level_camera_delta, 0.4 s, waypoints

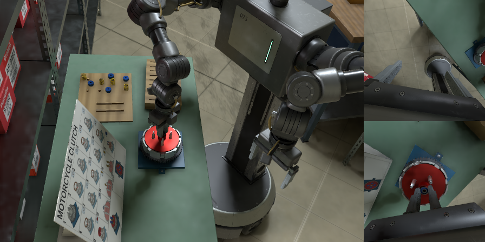R 30 1042 880, 0 100 0, 65 0 76, 20. L 323 858 609, 0 100 0, -62 0 78, 110. Camera 1151, 7 74 67, 100 -9 0

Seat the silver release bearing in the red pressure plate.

R498502497500500500490 L500500500
